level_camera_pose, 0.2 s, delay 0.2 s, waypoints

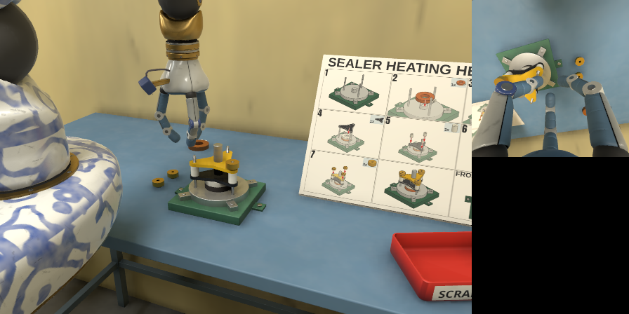R -95 271 742, 0 100 0, -39 0 92, 28, tips 0 -22 146, 19 11 146, -19 11 146. Base. Camera 404, 0 39 92, 100 0 0
R476568436500600500461500592028t500500500i500500500m500500500 B500500500

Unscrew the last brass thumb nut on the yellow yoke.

R496564424500600500488500599027
